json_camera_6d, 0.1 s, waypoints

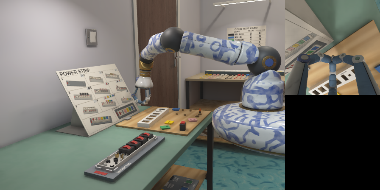R 1 46 1328, -8 98 20, 99 9 -9, 3, tips 0 -12 132, 6 5 132, -7 5 132. Base. Camera 348, -4 -98 -19
{"arm": {"position": [0.001, 0.046, 1.328], "rotation": [0.103, -0.193, 0.976, 0.992, 0.094, -0.086], "gripper": 0.003, "thumb": [0.000, -0.012, 0.132], "index": [0.006, 0.005, 0.132], "middle": [-0.007, 0.005, 0.132]}, "base": [0.000, 0.000, 0.000]}

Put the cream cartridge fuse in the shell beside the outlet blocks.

{"arm": {"position": [0.001, 0.042, 1.322], "rotation": [0.103, -0.192, 0.976, 0.992, 0.095, -0.087], "gripper": 0.000, "thumb": [0.000, -0.009, 0.130], "index": [0.003, 0.001, 0.129], "middle": [-0.004, 0.002, 0.129]}, "base": [0.000, 0.000, -0.001]}
